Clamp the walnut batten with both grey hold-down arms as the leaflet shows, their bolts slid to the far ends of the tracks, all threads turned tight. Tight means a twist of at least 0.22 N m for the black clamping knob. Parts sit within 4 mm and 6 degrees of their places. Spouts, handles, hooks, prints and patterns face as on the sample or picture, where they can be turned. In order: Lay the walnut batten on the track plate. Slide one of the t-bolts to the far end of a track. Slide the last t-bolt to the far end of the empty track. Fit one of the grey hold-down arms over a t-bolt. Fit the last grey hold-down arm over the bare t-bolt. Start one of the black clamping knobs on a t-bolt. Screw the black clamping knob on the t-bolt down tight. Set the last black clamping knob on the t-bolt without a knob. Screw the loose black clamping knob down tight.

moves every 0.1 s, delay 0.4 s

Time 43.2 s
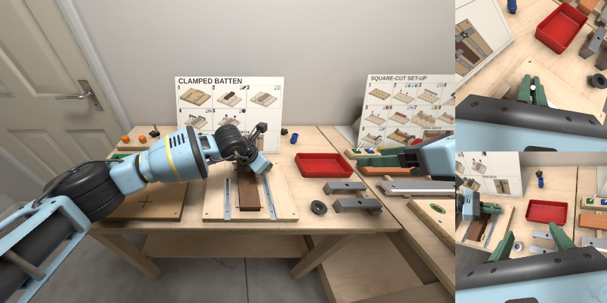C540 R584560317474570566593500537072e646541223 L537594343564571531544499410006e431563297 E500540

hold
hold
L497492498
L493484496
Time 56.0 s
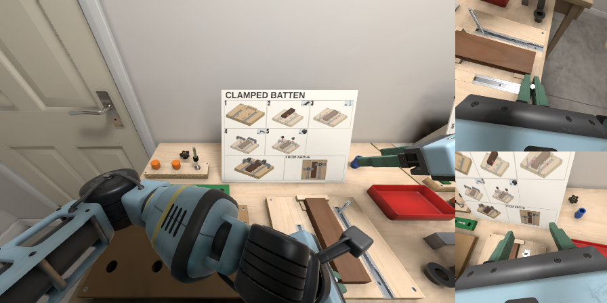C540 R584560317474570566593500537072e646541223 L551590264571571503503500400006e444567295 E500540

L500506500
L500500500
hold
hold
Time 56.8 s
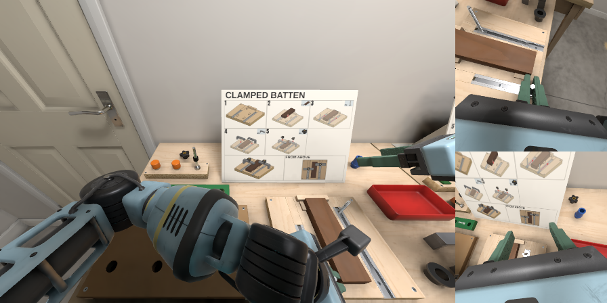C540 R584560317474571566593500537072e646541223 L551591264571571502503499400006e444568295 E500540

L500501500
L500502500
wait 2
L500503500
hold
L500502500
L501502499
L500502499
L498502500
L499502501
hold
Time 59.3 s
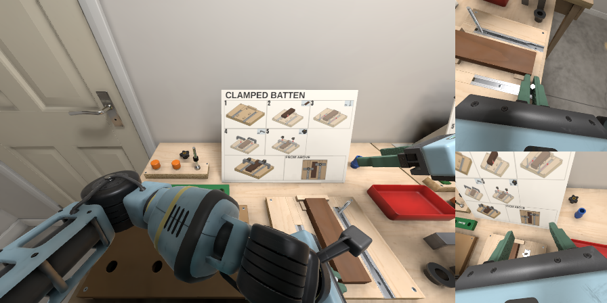C540 R584560317474570566593500537072e646541223 L551591264571571502504500400006e444568295 E500540

L499502501
L500501501
hold
L499501500
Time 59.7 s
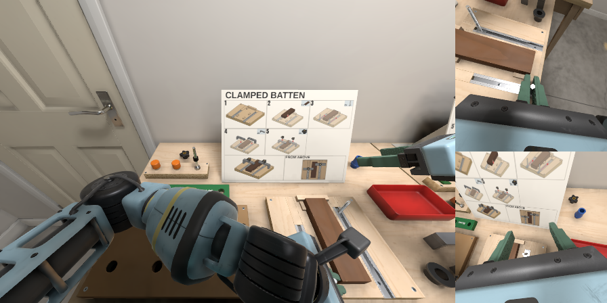C540 R584560317474570566593500537072e646541223 L550591263571571502504499400006e444568295 E500540

L500502500
L500503500
L500502500
L500502500
L500502500
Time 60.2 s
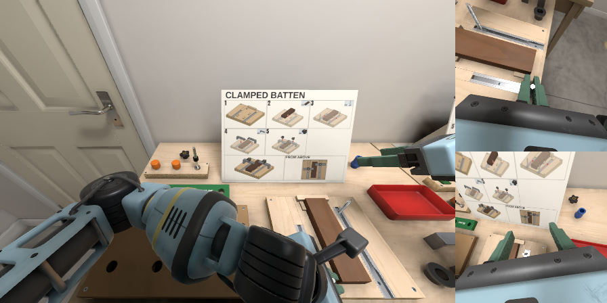C540 R584560317474570566593500537072e646541223 L550592264571571502503500400006e443569295 E500540

L499503500
hold
L500504500
L500503500
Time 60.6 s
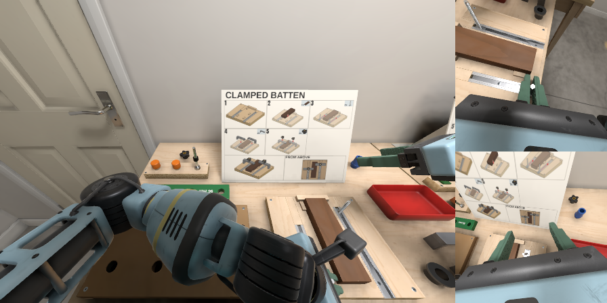C540 R584560317474570566593500537072e646541223 L551593263571571502503499400006e443569295 E500540

hold
hold
L500502500
L500500500500500500500
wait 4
L500500507
L500500513501500500500
L500500516
L500500517
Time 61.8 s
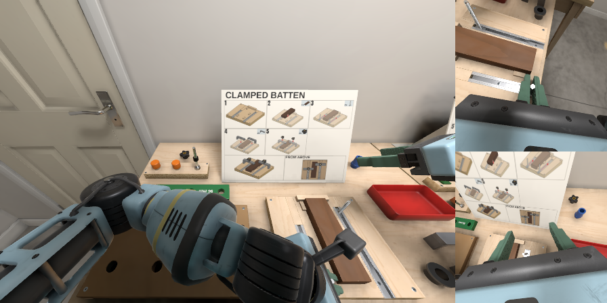C540 R584560317474570566593500537072e646541223 L550593263571571502503499400006e443570295 E500540

L500500518
L500500519
L499500525
L499500530
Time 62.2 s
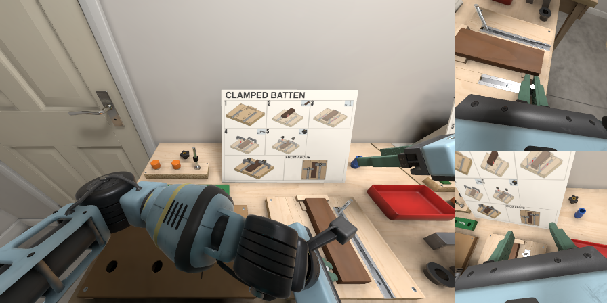C540 R584560317474570566593500537072e646541223 L551593269571571502503500400006e441569295 E500540

L499500529e493492502
L499499524
L499499518
L499500514
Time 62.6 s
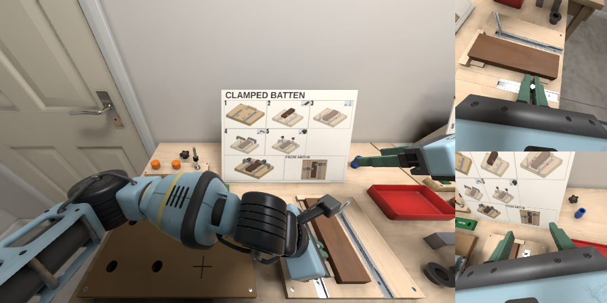C540 R584560317474570566593500537072e646541223 L551593279571570502503500400006e438568296 E500540

L499498508
L499497502
L499496500
hold
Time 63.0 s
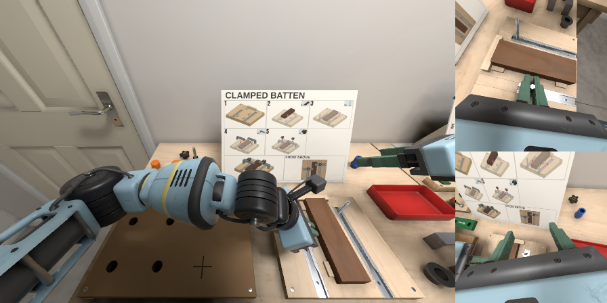C540 R584560317474570566593500537072e646541223 L551593288571570502503500400006e436566296 E500540

hold
L499498500
L499500500501500500518
hold
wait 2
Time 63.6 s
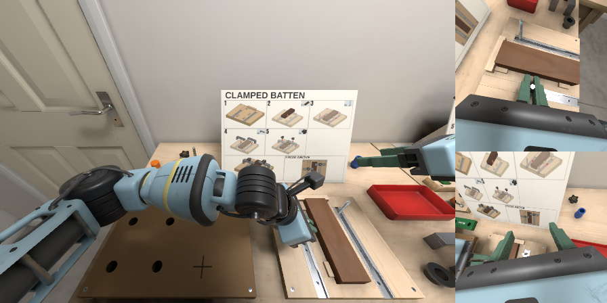C540 R584560317474570566593500537072e645541222 L551593290571571502503500400006e436565296 E500540

hold
hold
hold
R504502500499504500500 L495490499499500500500
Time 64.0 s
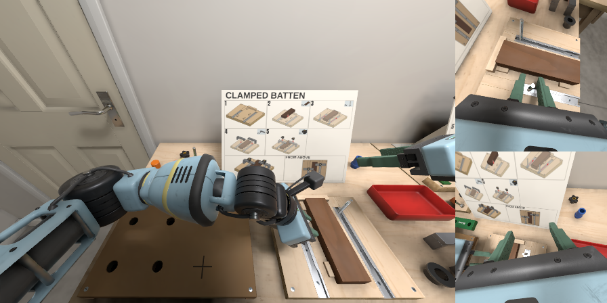C540 R584560317474570566593500537072e646541223 L551593290571571503503500400024e436565296 E500540

R508504500499508500500 L489480500
R512507500499512500500 L481475503500498500500
R516509500498516499500 L473475506500497500500
R518510499497518499500 L463482511499495500500
R517510499497518500497 L454490517500493500500
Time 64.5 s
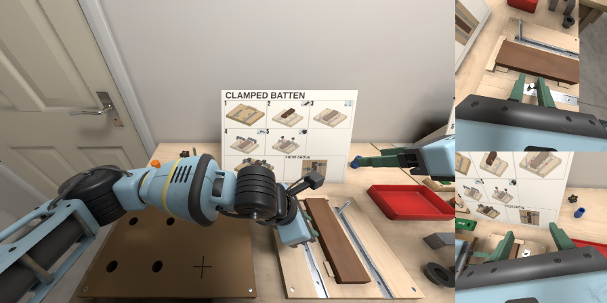C540 R585560317475571566594500535072e646541223 L550591289571571502503500400024e435565296 E500540

R517510498497518500500 L450494519500492500500e451495490
R518510496497519500500 L450495519500492500500e453493487
R519510495497519500500 L451495518500492500500
R518510495497518500495 L450495518500491500500
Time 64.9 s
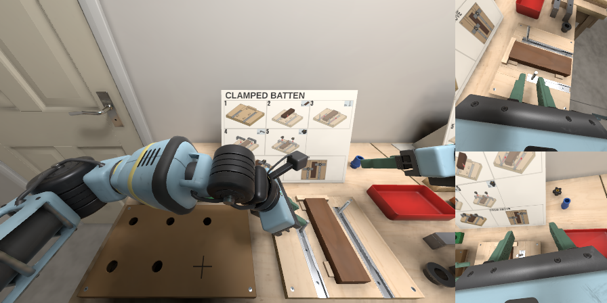C540 R591564317491573568599500513072e646542223 L538581292570571505508500400024e424560297 E500540

R517510494497518501500 L450495517499491500500
R517510493497518501496 L449494516499490500500
R518510492497518501500 L449493516500490500500e459491471
R518509492497519501496 L449493515500489500500
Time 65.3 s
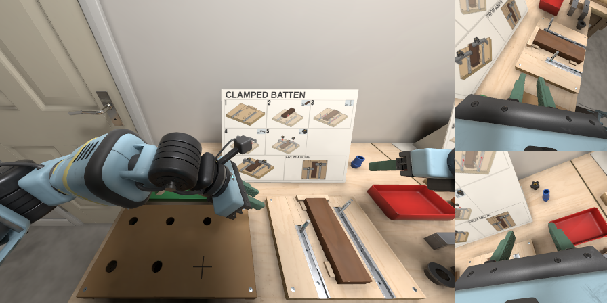C540 R599568315510576564599500484069e646542224 L516578301569571514520500402024e403557291 E500540

R517510491497519501500 L449493513500488500500
R517510489498518501496 L448493513500488501500
R517510488498518502500 L447492512500488501500
R517510488497518502497 L447491511500487500500
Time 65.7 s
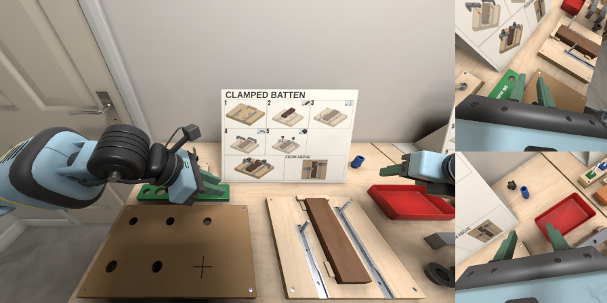C540 R607573312526579556591500458060e645542226 L494576308567571524535499406024e384556279 E500540

R516510487497518502500 L447491510500487500500e475488461
R516509487498518502497 L447491509500486500500e479488462
R516509486499518502500 L447490507500485500500e482489461
R516509485499519502500 L447489504500484500500
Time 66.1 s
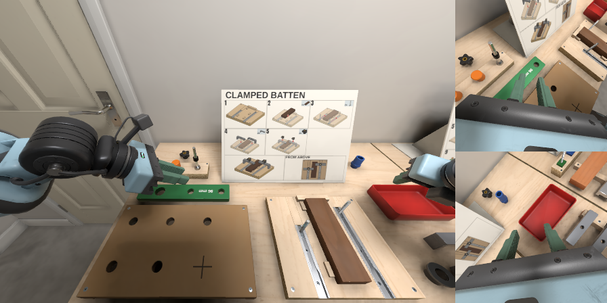C540 R615577307538581544575501434052e645543226 L471573314560571536552500414024e369552264 E500540

R516509484498519502500 L447488501500482500500
R515511484498518503500 L449488498500482500500
R515510484499518503500 L453487495500482500500
R515509482499518503497 L458488493500483500500
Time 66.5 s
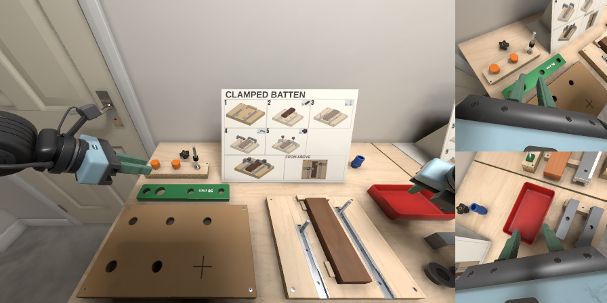C540 R622581301546584530554500416046e645543225 L447569318552571548569500427024e359548246 E500540

R515508482499517503500 L469490494500486501500
R513508483500516502500 L480493495500490501500
R510507487500513502500 L490497498
R507505492500509502500
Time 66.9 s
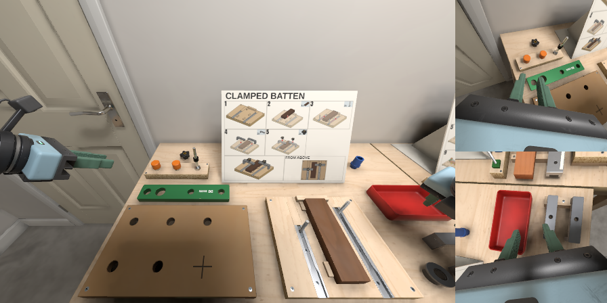C540 R629586294549586514528500404046e646543223 L425564318537571561586499449024e354543229 E500540

R504502496500505501500
L500500500
hold
hold
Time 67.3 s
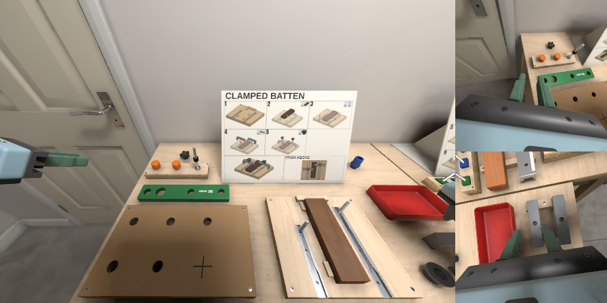C540 R634590287547588502504500400043e646543218 L415561316526571565593500462024e353541222 E500540

R502507499500499500497
R504514499e501503497
R504517499500499500496e501504497
R504517499
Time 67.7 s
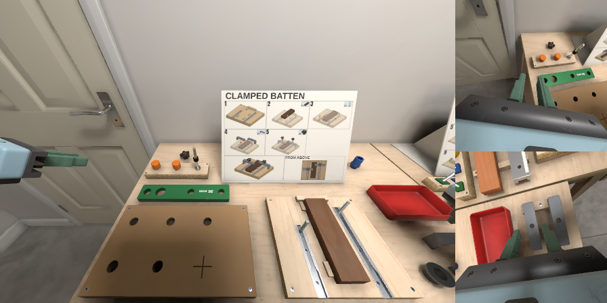C540 R635590286547588500500500400043e646542218 L415561316527571565593500462024e353541222 E500540

R504515499
R503514500
R502508500
hold
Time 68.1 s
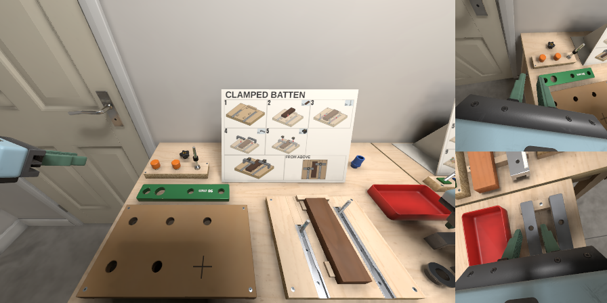C540 R637595285547588501501500400039e646542216 L415560316527571565593500462024e353541222 E500540

hold
hold
R500500500500500500462
hold
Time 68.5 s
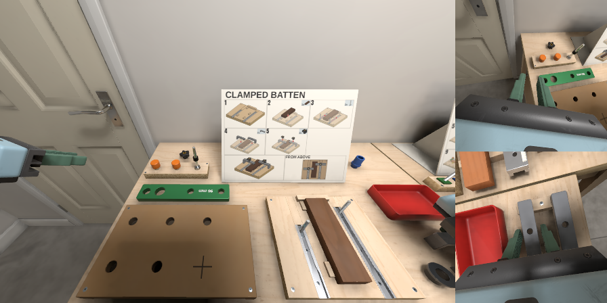C540 R638600285547588501501500400039e646543216 L415560316527571565593500462024e353541222 E500540

hold
hold
hold
hold
R500489500
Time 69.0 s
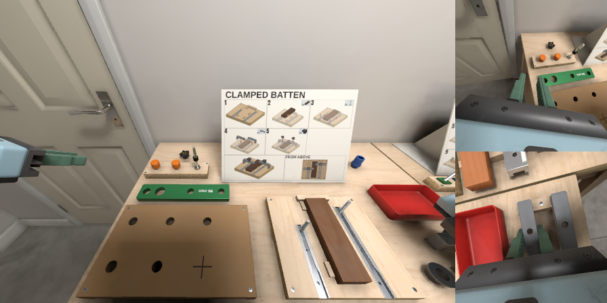C540 R638600285547588501501500400026e646543216 L415560316527571565593500462024e353541222 E500540

R500478501500499500500
R499475502500496500500
R497477503500492500500
R495483506500488500500
R493490508499484500500
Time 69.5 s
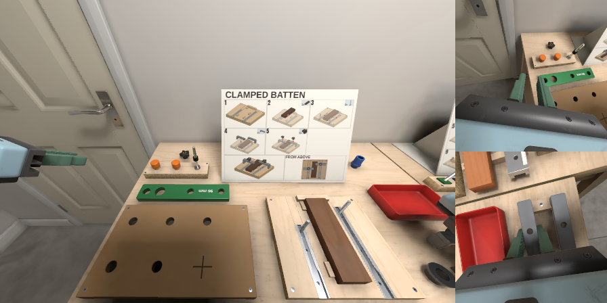C540 R638597285547588501501500400026e646542215 L415560316527571565593500462024e353541222 E500540

R492493509500482499500
R492493509501482499500
R492493508500482500500
R492493508500481500500
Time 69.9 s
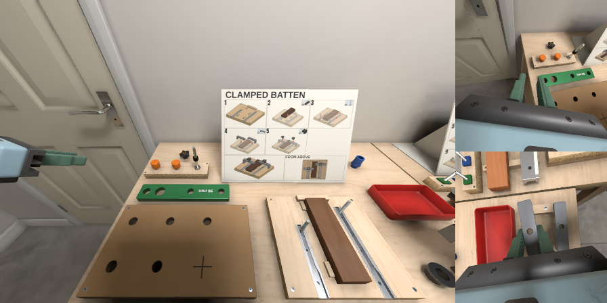C540 R636588287546589507516500401026e646542214 L415560316527571565593500462024e353541222 E500540

R491493508500481500500e500502494
R490493508500482500500
R490494508500482500500
R490494507500481500500
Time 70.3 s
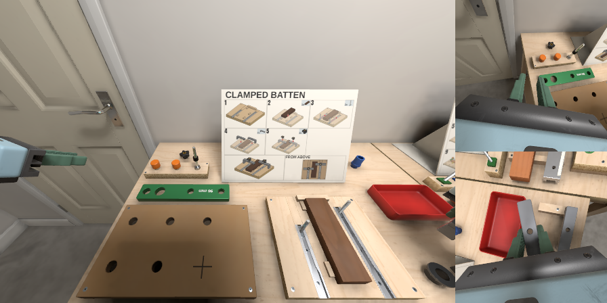C540 R633585291542588520543500410026e646541212 L415560316527571565593500462024e353541222 E500540

R490495507500481500500
R489495507500481500500
R489496506500482500500
R489497506500482500500
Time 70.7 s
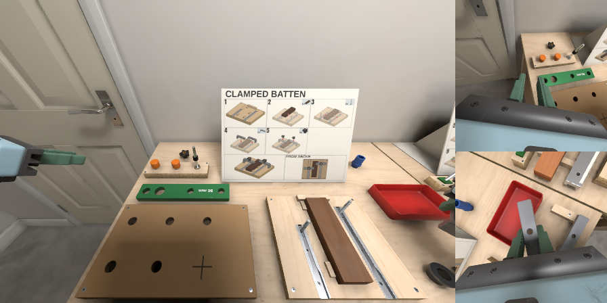C540 R629582294535588531567500426026e646540210 L415559316527571565593500462024e353541222 E500540

R488497505500481500500
R487497505500481500500
R487497505500482500500e501503499
R487498505500482500500
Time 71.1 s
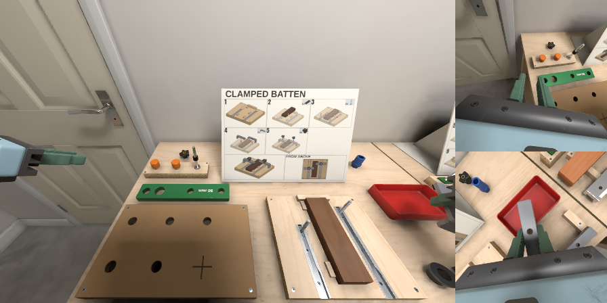C540 R624580297525588540585500448026e646540207 L415559316527571565593500462024e353541222 E500540

R487498505501481500500
R486499503500481500500
R486498503500482500500
R486498504500482500500
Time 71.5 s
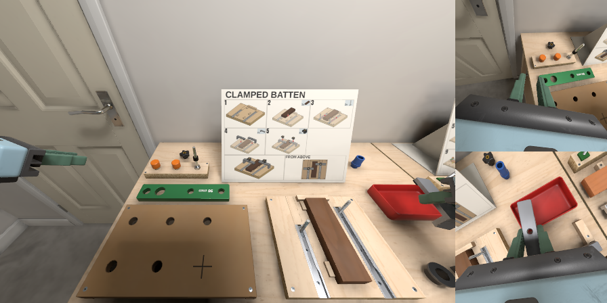C540 R618579300512588545597500474026e646541207 L415560316527571565593500462024e353541222 E500540

R487498504500481500500
R487498504500481500500
R487498503500482500500
R486498503500482500500
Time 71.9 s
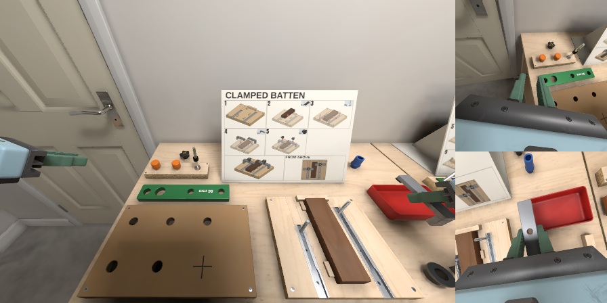C540 R612579302499588547600500503026e646541207 L415560316527571565593500462024e353541222 E500540

R486499503500481500500
R486500502500481500500
R486500501500482500500
R485500501500482500500
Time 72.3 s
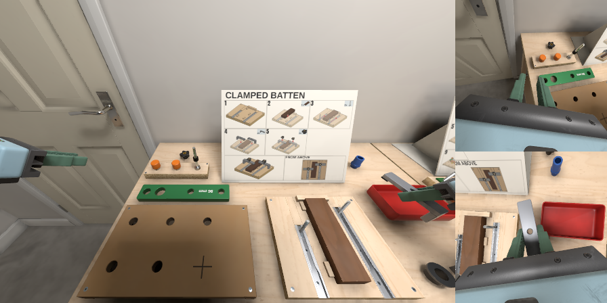C540 R606578303486588545595500531026e646541209 L415560316527571565593500462024e353541222 E500540

R485501501500481500500
R485501501500481500500
R484501501500482500500
R484502501500482500500
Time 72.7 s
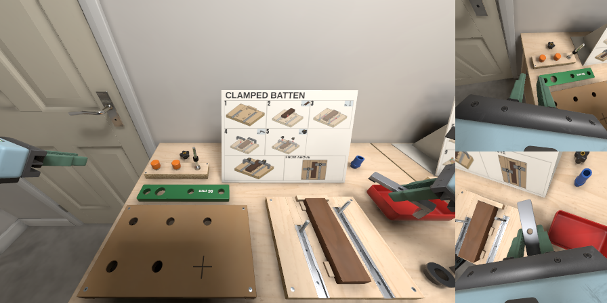C540 R600578304474588539582500557026e646541213 L415560316527571565593500462024e353541222 E500540

R485503500500481500500
R485503499500481500500
R484503499500482500500
R484503499500482500500
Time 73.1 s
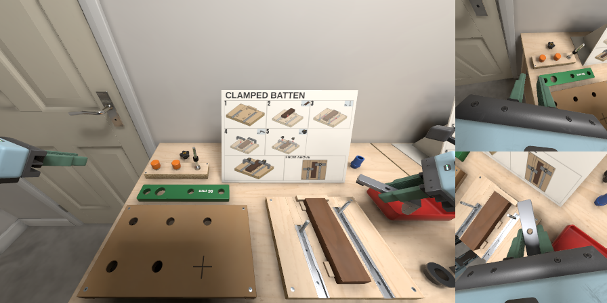C540 R593579305464588530563500578026e646542218 L415560316526571565593500462024e353541222 E500540

R484503500500482500500
R484504499500482500500
R485504499500482500500e496500520
R486503499500483500500e496499518
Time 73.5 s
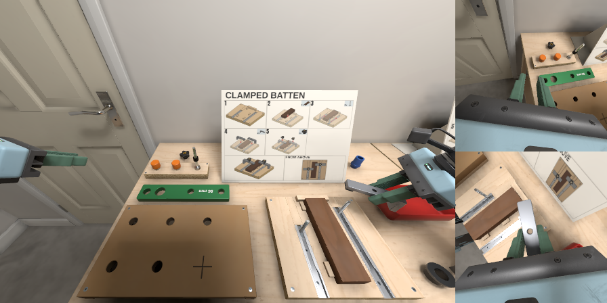C540 R586580304457588518538500592026e645543225 L415560316526571565593500462024e353541222 E500540

R489502499500487500500
R493502499500491500500
R497500500500495500500
hold
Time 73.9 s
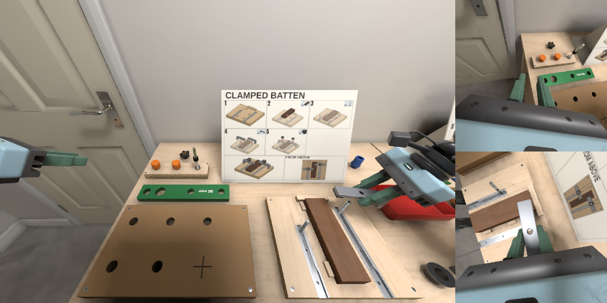C540 R579582304453588505511500599026e644544234 L415560316527571565593500462024e353541222 E500540

hold
R500506499
R499511498
R500508498500499500500
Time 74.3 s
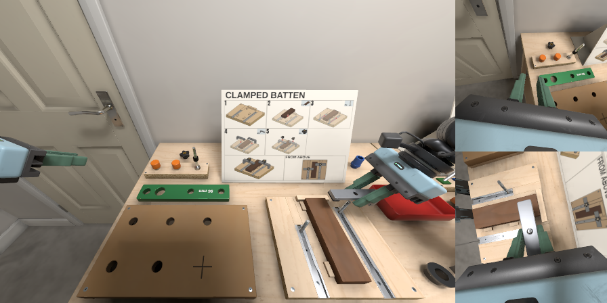C540 R576582304453588500499500600026e643544238 L415560316527571565593500462024e353541222 E500540

hold
R500500500
hold
hold
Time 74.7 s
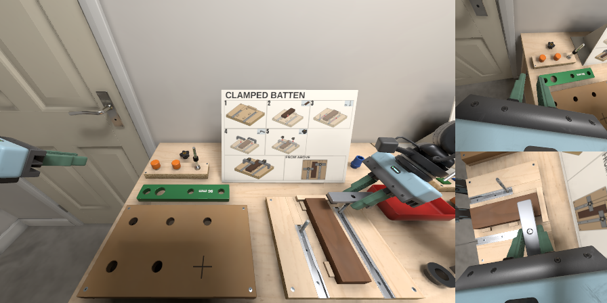C540 R576585303453588499499500600026e643545238 L415560316527571565593500462024e353541222 E500540

R500501500500501500500
R499502500
R499503500
R500505500
R500506500
R500505500
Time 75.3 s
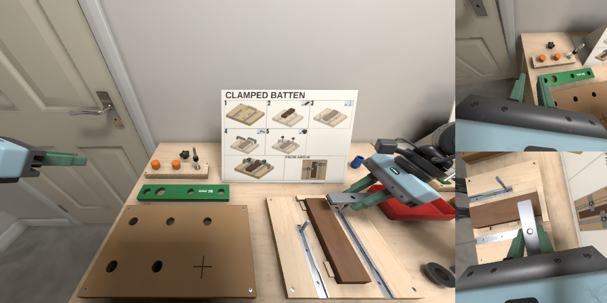C540 R576586303453588499499500600026e643545238 L415560316527571565593500462024e353541222 E500540

R500505500
R500505500
R500505500
R500505500
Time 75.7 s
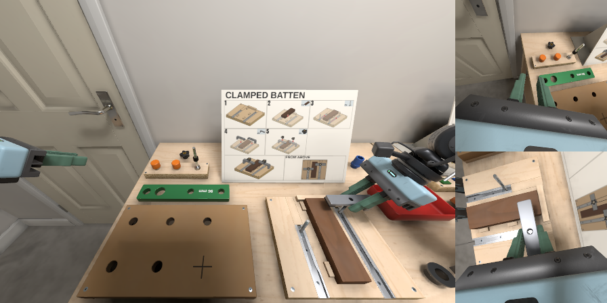C540 R576588303453588500499500600026e643545238 L415560316527571565593500462024e353541222 E500540

R500506500
R500506500
R500505500
R500505500
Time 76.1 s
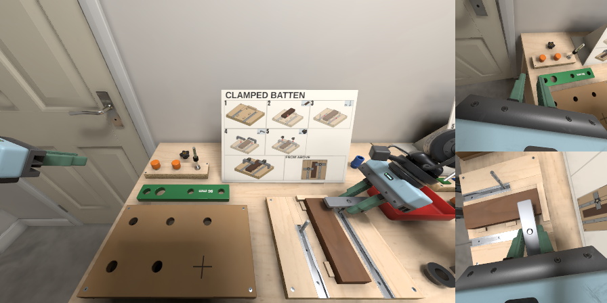C540 R576590303453588500499500600026e643546238 L415560316527571565593500462024e353541222 E500540

R500505500
R500505500
R500506500
R500500500
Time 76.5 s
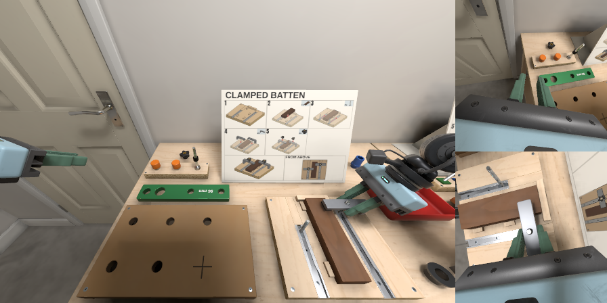C540 R576593303453588500499500600026e643546238 L415560316527571565593500462024e353541222 E500540

hold
hold
hold
hold
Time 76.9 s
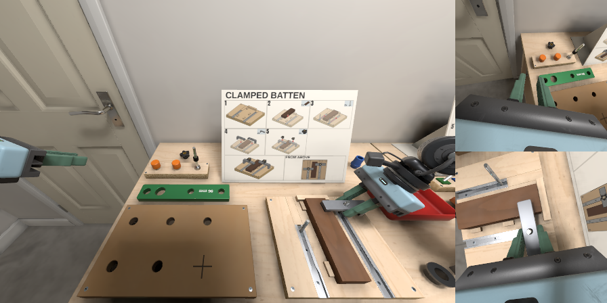C540 R576594303453588500499500600026e643547238 L415560316527571565593500462024e353541222 E500540

hold
R500500500500500500517
hold
hold
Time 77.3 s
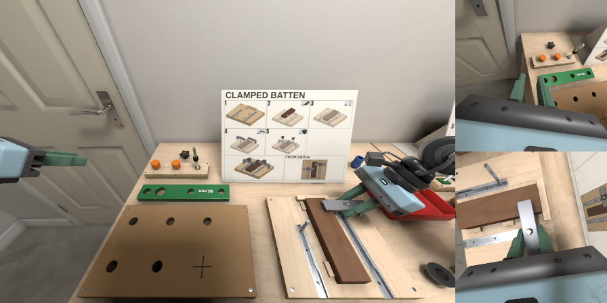C540 R576594303453588500499500600026e643547238 L415560316527571565593500462024e353541222 E500540

hold
hold
hold
R500489500
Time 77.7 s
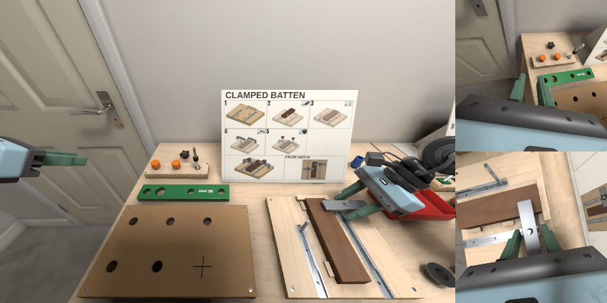C540 R576594303453588500499500600043e643547238 L415560316527571565593500462024e353541222 E500540

R501477499
R506470496500500501500
R513467493500500502500
R524467488500500504500
R534471483500500505500
R541478479499501506500
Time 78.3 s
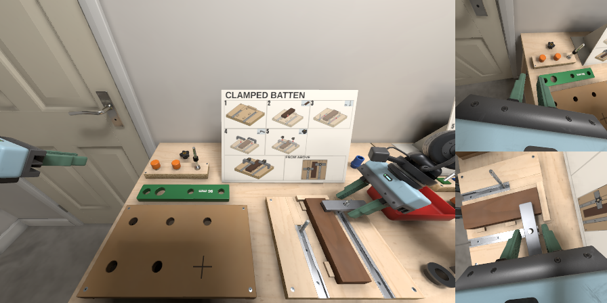C540 R576589303453588500499500600043e643546238 L415560316527571565593500462024e353541222 E500540

R544486478499501506500
R545496478500500506500
R545503478500500506500
R544509478499500506500e500500471
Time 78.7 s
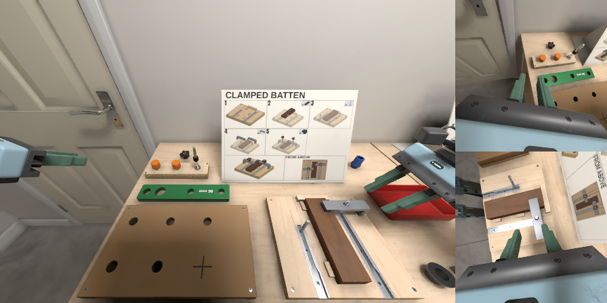C540 R586575298448586500499500600043e645543228 L415560316527571565593500462024e353541222 E500540

R543513477499500506500
R541518477500500506500
R539522477500500505500
R537524477500500504500
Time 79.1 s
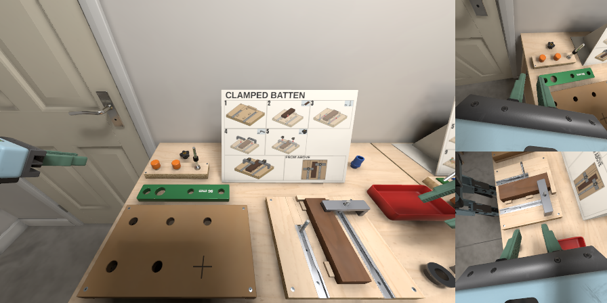C540 R606572288440580501501500600043e646541212 L415560316527571565593500462024e353541222 E500540

R533525478500500503500
R525521483500499503500
R517514489
R509507495
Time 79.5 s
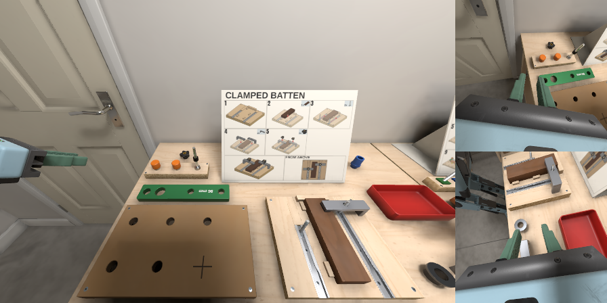C540 R624580278433574501501500600043e645541202 L415560316527571565593500462024e353541222 E500540

hold
R500500500499500500500
R499500500
R499502500500500500497
